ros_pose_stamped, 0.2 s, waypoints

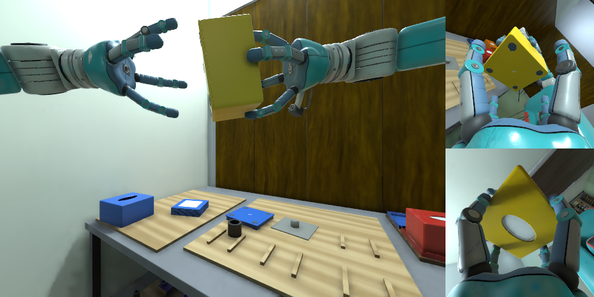R 451 -40 363, -5 99 -16, -100 -5 -1, 114, tips 0 -64 125, 62 0 125, 0 64 124, -61 0 125. L 451 84 375, 0 -100 1, -1 1 100, 126, tips 0 73 123, 73 0 123, 0 -73 123, -73 0 123. Base. Head 0 0. Camera 167 -1 244, 100 0 0, 0 -100 0
right_pose: {position: {x: 0.4506, y: -0.0398, z: 0.3628}, orientation: {x: -0.555, y: 0.521, z: 0.466, w: 0.450}}
right_gripper: {position: 0.1143}
right_thumb: {thumb_x: 0.0000, thumb_y: -0.0636, thumb_z: 0.1246}
right_index: {index_x: 0.0620, index_y: 0.0000, index_z: 0.1246}
right_middle: {middle_x: 0.0000, middle_y: 0.0641, middle_z: 0.1240}
right_ring: {ring_x: -0.0615, ring_y: 0.0000, ring_z: 0.1247}
left_pose: {position: {x: 0.4507, y: 0.0842, z: 0.3751}, orientation: {x: 0.704, y: -0.002, z: 0.004, w: 0.710}}
left_gripper: {position: 0.1261}
left_thumb: {thumb_x: 0.0000, thumb_y: 0.0727, thumb_z: 0.1232}
left_index: {index_x: 0.0726, index_y: 0.0000, index_z: 0.1233}
left_middle: {middle_x: 0.0000, middle_y: -0.0728, middle_z: 0.1228}
left_ring: {ring_x: -0.0728, ring_y: 0.0000, ring_z: 0.1234}
base: {forward: 0.0000, left: 0.0000, turn_left: 0.000}
head: {pan: 0.001, tilt: 0.001}

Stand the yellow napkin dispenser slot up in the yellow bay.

right_pose: {position: {x: 0.4506, y: -0.0760, z: 0.3522}, orientation: {x: -0.601, y: 0.542, z: 0.431, w: 0.399}}
right_gripper: {position: 0.0993}
right_thumb: {thumb_x: 0.0000, thumb_y: -0.0234, thumb_z: 0.1233}
right_index: {index_x: 0.0037, index_y: 0.0000, index_z: 0.1146}
right_middle: {middle_x: 0.0020, middle_y: 0.0011, middle_z: 0.1130}
right_ring: {ring_x: -0.0054, ring_y: 0.0000, ring_z: 0.1157}
left_pose: {position: {x: 0.4522, y: 0.0807, z: 0.3755}, orientation: {x: 0.705, y: -0.003, z: 0.000, w: 0.710}}
left_thumb: {thumb_x: 0.0000, thumb_y: 0.0724, thumb_z: 0.1231}
left_middle: {middle_x: 0.0000, middle_y: -0.0728, middle_z: 0.1227}
base: {forward: 0.0005, left: 0.0000, turn_left: 0.000}
